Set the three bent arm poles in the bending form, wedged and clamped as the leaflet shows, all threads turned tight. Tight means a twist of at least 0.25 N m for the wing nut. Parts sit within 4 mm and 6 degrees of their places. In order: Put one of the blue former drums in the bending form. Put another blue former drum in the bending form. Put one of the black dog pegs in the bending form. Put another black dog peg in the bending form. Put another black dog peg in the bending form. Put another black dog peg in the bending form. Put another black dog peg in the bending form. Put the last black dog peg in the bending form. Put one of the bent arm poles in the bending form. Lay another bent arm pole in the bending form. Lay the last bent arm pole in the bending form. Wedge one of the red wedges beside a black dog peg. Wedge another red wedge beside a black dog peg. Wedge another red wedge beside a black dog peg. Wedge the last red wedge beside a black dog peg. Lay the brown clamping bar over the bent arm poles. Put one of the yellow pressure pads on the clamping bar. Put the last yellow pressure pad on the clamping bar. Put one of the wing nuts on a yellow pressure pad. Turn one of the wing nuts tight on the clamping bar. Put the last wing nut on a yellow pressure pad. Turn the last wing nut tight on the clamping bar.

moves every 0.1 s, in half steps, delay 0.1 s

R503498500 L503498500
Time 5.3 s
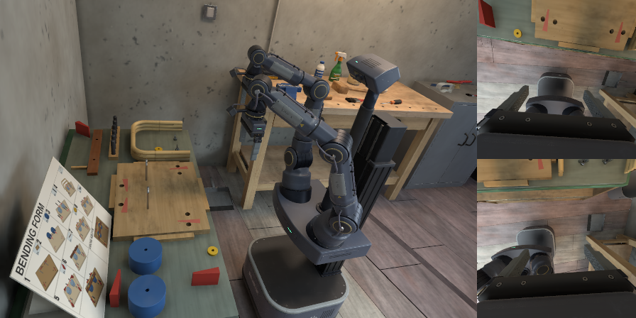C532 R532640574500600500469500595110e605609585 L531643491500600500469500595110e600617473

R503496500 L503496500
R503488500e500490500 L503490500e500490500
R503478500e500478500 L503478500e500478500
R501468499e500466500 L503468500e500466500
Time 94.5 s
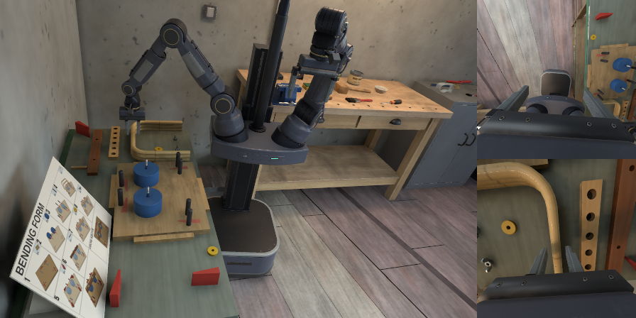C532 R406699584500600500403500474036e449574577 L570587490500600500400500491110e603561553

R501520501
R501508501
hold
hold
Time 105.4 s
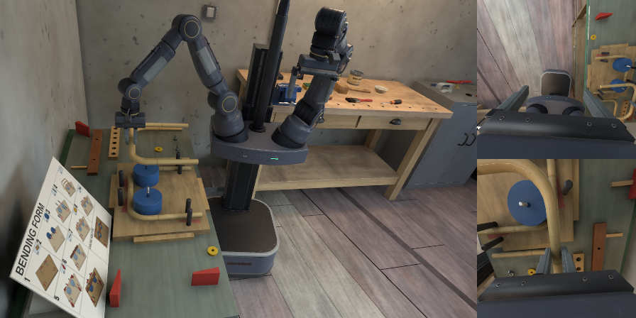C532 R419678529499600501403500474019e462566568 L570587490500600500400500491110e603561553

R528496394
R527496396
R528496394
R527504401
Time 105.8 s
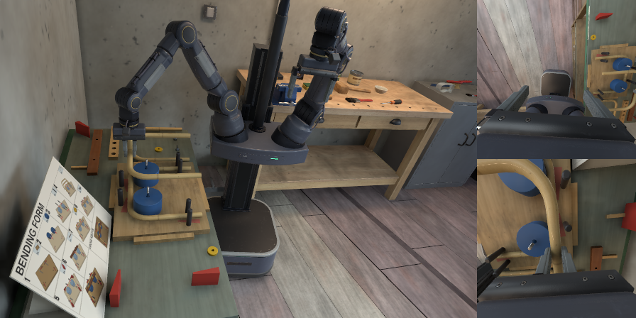C532 R424678506500600501403500474019e459571558 L570587490500600500400500491110e603561553

R524512415
R516528442
R509540475
R501536496
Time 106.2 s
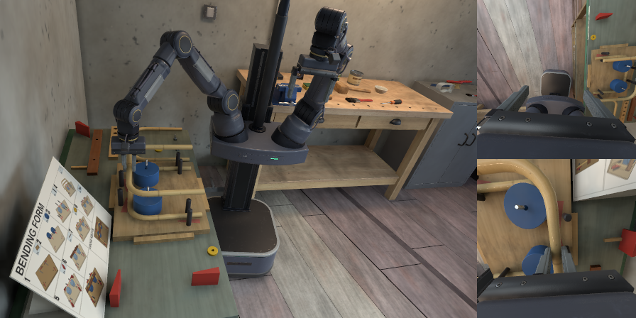C532 R429681488500600501403500474019e456578547 L570587490500600500400500491110e603561553

R501524501
hold
hold
hold
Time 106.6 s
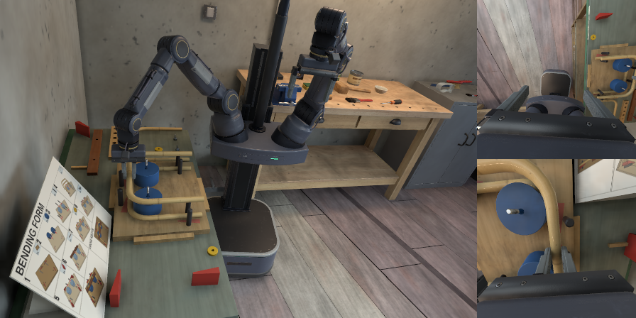C532 R429687487500600500403500474019e455580544 L570587490500600500400500491110e603561553

R501508504501500499500
R501518507
R500528506
R501530504
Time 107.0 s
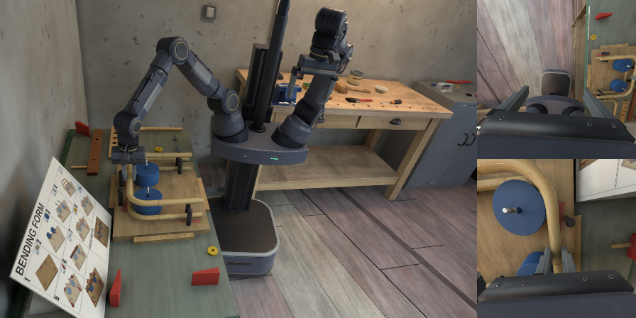C532 R429690488500600501403500474019e454581543 L570587490500600500400500491110e603561553

R503540503
R503546503
R503542503
R506528503
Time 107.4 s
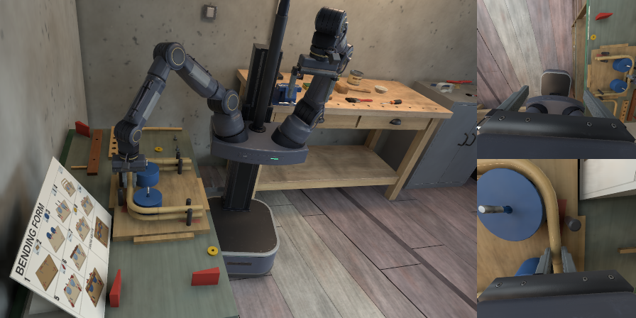C532 R429699488500600501403500474019e452586540 L570587490500600500400500491110e603561553

R506514503
hold
hold
hold
R501498501501500501513
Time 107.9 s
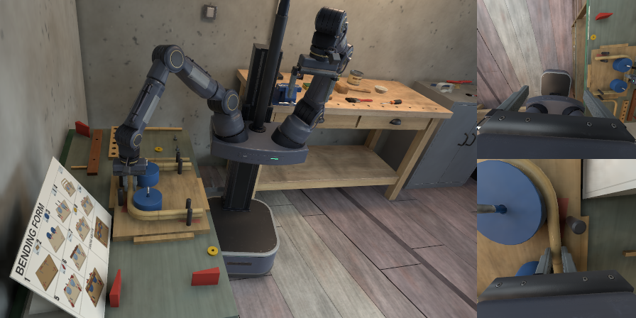C532 R429702488500600501403500474019e452588539 L570587490500600500400500491110e603561553

hold
hold
hold
hold
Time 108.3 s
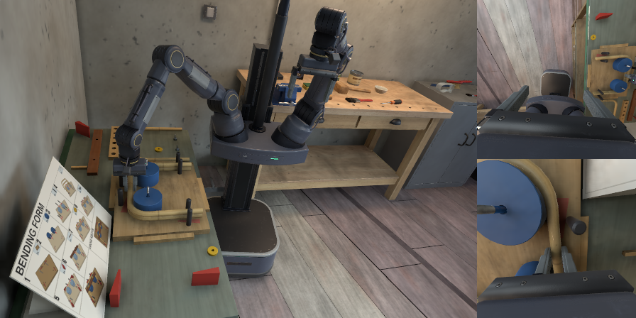C532 R429702488499600501403500474027e452588538 L570587490500600500400500491110e603561553

hold
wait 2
R501480501
R500458506500500500504
R495428524
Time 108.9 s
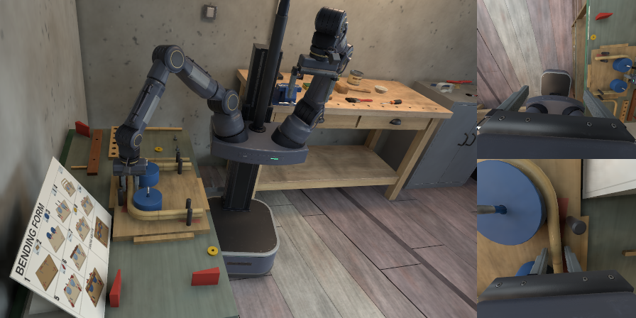C532 R429701488499600502403500474032e452587539 L570587490500600500400500491110e603561553

R489416549
R480432586
R474462614
R467484633499500499500
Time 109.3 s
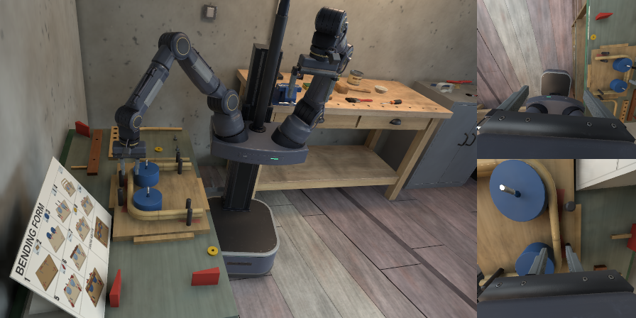C532 R427687497499600501403500474036e456577549 L570587490500600500400500491110e603561553

R467496633
R467500635
R469500631
R469500634
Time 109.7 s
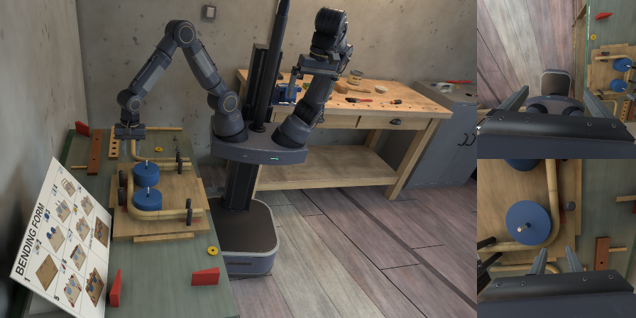C532 R420685525500600500403500474036e458570563 L570587490500600500400500491110e603561553

R470500633
R467500635
R467500635
R467504633
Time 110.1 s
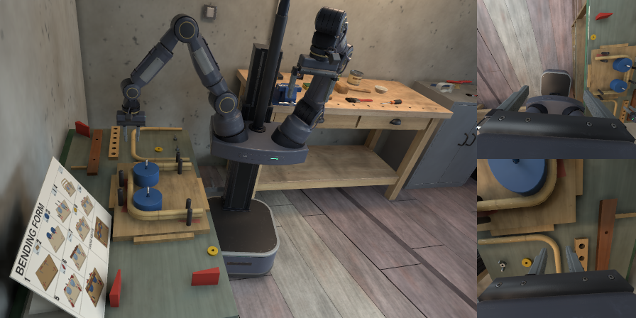C532 R413685552500600501403500474036e460567572 L570587490500600500400500491110e603561553

R470512627
R475538606e463526531
R481562580e447540529
R488574548e445544520
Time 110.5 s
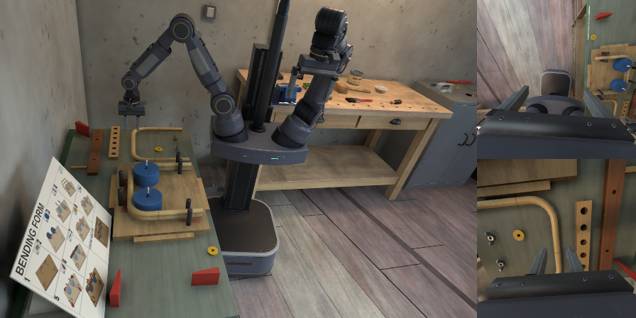C532 R407689578500600501403500474036e456569578 L570587490500600500400500491110e603561553

R497566520499500501500e455540508
R501546504
R503528503
R501510501
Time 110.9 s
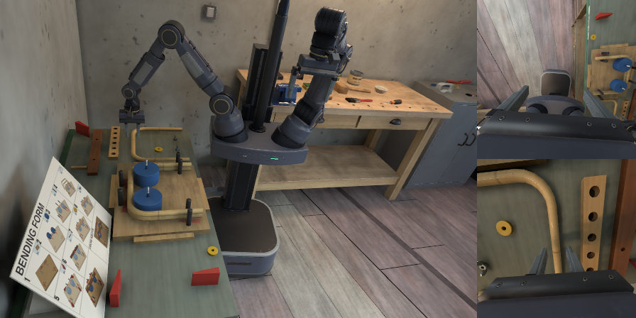C532 R405703584500600500403500474036e446577581 L570587490500600500400500491110e603562553

hold
hold
hold
R504516501
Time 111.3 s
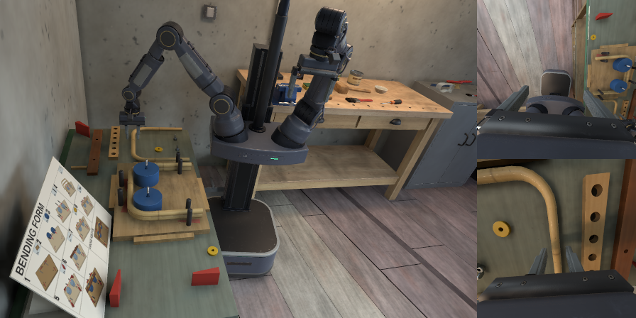C532 R405704584500600500403500474036e446578581 L570587490500600500400500491110e603561553

R504532501
R504540501
R501534501500498500464
R503524500
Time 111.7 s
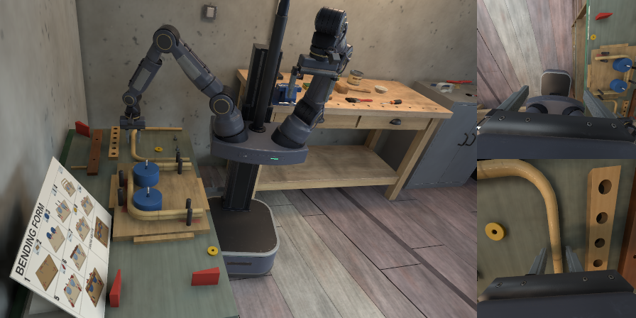C532 R406711584500600500403500474036e442582581 L570587490500600500400500491110e603561553

hold
R501500501
hold
hold
hold
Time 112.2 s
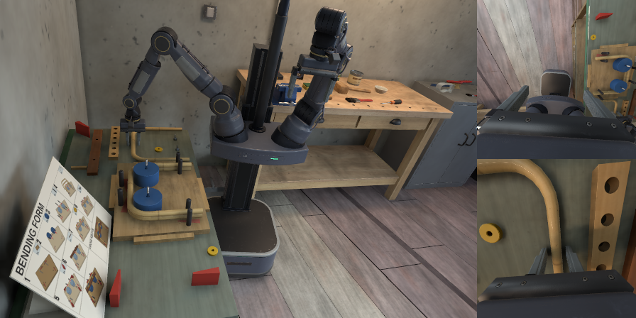C532 R406713584500600500404500473036e440584581 L570587490500600500400500491110e603561553

hold
hold
hold
hold
R501480501
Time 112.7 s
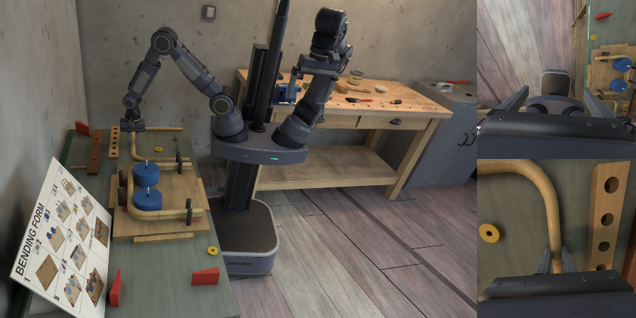C532 R406713584500600500404500473019e440584581 L570587490500600500400500491110e603561553

R501458501
R501426499
R503402497
R507392485
